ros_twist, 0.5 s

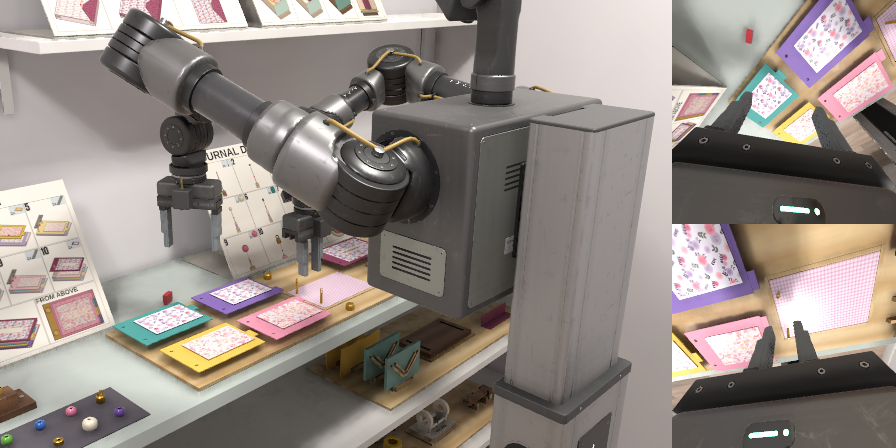R 456 -14 902, -1 0 -100, 4 -100 0, 27. L 554 200 985, 0 0 -100, -83 -55 0, 84. Base. Camera -556 945 1466, 66 -68 -32, -71 -70 1

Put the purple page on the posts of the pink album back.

right_twist: {linear: {x: 0.000, y: 0.000, z: 0.000}, angular: {x: 0.00, y: 0.00, z: 0.00}}
right_gripper: {position: 0.027}
left_twist: {linear: {x: -0.006, y: -0.121, z: -0.138}, angular: {x: -0.01, y: 0.00, z: -0.84}}
left_gripper: {position: 0.084}
cmd_vel: {linear: {x: 0.000, y: 0.000}, angular: {z: 0.000}}
